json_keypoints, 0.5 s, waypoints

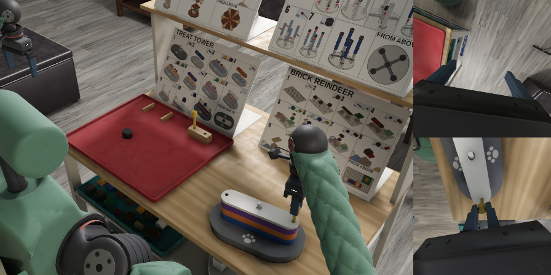R 468 -503 154, -1 -1 -100, 100 3 -1, 18. L 517 551 227, 0 0 -100, 0 100 0, 110. Camera -339 -710 989, 68 40 -61, 52 -86 1
{"right": {"points": [468.8, -502.2, 274.3, 448.9, -503.4, 154.4, 487.3, -502.2, 154.2]}, "left": {"points": [517.2, 550.6, 346.9, 516.9, 615.8, 226.9, 516.8, 485.8, 226.8]}}

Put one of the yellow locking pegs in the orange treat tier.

{"right": {"points": [468.5, -501.9, 235.6, 453.7, -502.9, 115.6, 482.4, -502.0, 115.5]}, "left": {"points": [516.9, 550.5, 346.9, 516.7, 615.7, 227.0, 516.7, 485.7, 226.8]}}
